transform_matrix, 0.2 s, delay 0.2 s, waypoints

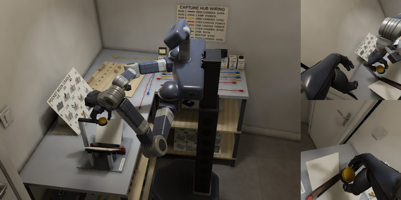R 449 265 268, 6 2 -100, 86 50 6, 50, tips 15 14 124, 24 80 125, 6 79 124, -10 42 57, -22 42 51. L 402 400 461, 28 -19 -94, -77 54 -34, 39, tips 15 -20 125, 24 -73 126, 7 -73 125, -10 -41 66, -21 -39 60. Base. Camera -67 1369 1260, 17 -78 -60, -98 -18 -5
right matrix: -0.501 0.863 0.063 0.449 0.865 0.501 0.018 0.265 -0.016 0.063 -0.998 0.268; gripper: 0.050; thumb: 0.015 0.014 0.124; index: 0.024 0.080 0.125; middle: 0.006 0.079 0.124; ring: -0.010 0.042 0.057; little: -0.022 0.042 0.051
left matrix: -0.569 -0.772 0.283 0.402 -0.822 0.537 -0.191 0.400 -0.005 -0.341 -0.940 0.461; gripper: 0.039; thumb: 0.015 -0.020 0.125; index: 0.024 -0.073 0.126; middle: 0.007 -0.073 0.125; ring: -0.010 -0.041 0.066; little: -0.021 -0.039 0.060
base: 0.000 0.000 0.000

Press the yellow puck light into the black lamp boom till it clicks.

right matrix: -0.500 0.864 0.061 0.450 0.866 0.500 0.016 0.265 -0.017 0.061 -0.998 0.267; gripper: 0.058; thumb: 0.015 0.011 0.124; index: 0.024 0.082 0.125; middle: 0.006 0.087 0.125; ring: -0.010 0.041 0.062; little: -0.022 0.040 0.056
left matrix: -0.579 -0.767 0.278 0.403 -0.815 0.547 -0.191 0.400 -0.006 -0.337 -0.942 0.460; gripper: 0.038; thumb: 0.015 -0.020 0.124; index: 0.024 -0.073 0.125; ring: -0.010 -0.041 0.067
